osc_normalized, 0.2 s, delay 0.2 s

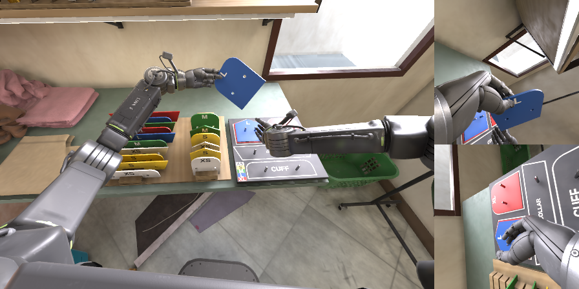R 606 -119 136, 86 49 -15, 18 -56 -81, 24, tips 12 21 104, 17 58 105, 4 57 105, -10 58 102, -23 60 92. L 653 37 287, -24 -97 6, -94 24 26, 0, tips 13 -34 104, 21 -44 105, 5 -44 105, -9 -36 47, -18 -35 42. Base. Head 4 51. Camera 131 6 581, 62 5 -78, 8 -100 0

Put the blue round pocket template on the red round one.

[-0.012, -0.012, 0.057, -0.054, -0.201, 0.101, 0.43, 0.000, 0.000, 0.000, 0.000, 0.000, 0.000, 0.000, 0.000, 0.000, 0.000, 0.000, 0.000, 0.000, 0.000, 0.000, -0.002, -0.002, 0.000, -0.004, -0.002, -0.002, 1.00, 0.000, 0.000, 0.000, 0.000, 0.000, 0.000, 0.000, 0.000, 0.000, 0.000, 0.000, 0.000, 0.000, 0.000, 0.000, 0.000, 0.000, 0.000, 0.000, 0.000]
